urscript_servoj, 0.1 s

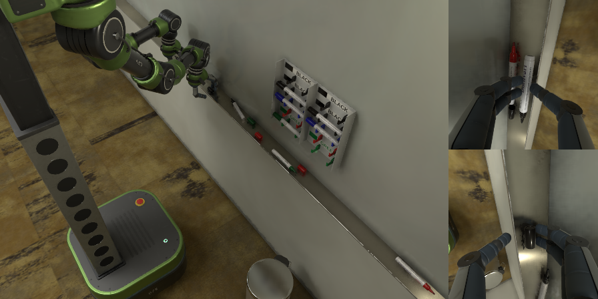R joints -34 31 47 8 -89 33, 576 95 5, 44 0 -90, 90 0 44, 38, tips 0 -29 146, 12 28 146, -12 26 147. L joints 10 12 82 -2 -105 -10, 574 302 37, 47 0 -88, -88 0 -47, 10, tips 0 19 145, 12 -8 146, -12 -8 147. Torso joints 704. Base. Camera -121 -1077 1153, 36 55 -75, 82 -57 -2
servoj([-0.6018, 0.5489, 0.8123, 0.1347, -1.5559, 0.5832]) # right
rq_move(177) # right
set_thumb([0.000, -0.029, 0.146]) # right
set_index([0.012, 0.028, 0.146]) # right
set_middle([-0.012, 0.026, 0.147]) # right
servoj([0.1751, 0.2012, 1.4280, -0.0386, -1.8326, -0.1779]) # left
rq_move(234) # left
set_thumb([0.000, 0.019, 0.145]) # left
set_index([0.012, -0.008, 0.146]) # left
set_middle([-0.012, -0.008, 0.147]) # left
set_torso([0.704])
set_base([0.000, 0.000, 0.0000])

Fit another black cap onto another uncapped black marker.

servoj([-0.5978, 0.5611, 0.7999, 0.1481, -1.5795, 0.5795]) # right
rq_move(195) # right
set_thumb([0.000, -0.024, 0.146]) # right
set_index([0.012, 0.023, 0.146]) # right
set_middle([-0.012, 0.022, 0.147]) # right
rq_move(255) # left
set_thumb([0.000, 0.012, 0.143]) # left
set_index([0.012, -0.002, 0.144]) # left
set_middle([-0.012, -0.003, 0.144]) # left
set_base([0.000, 0.000, 0.0002])
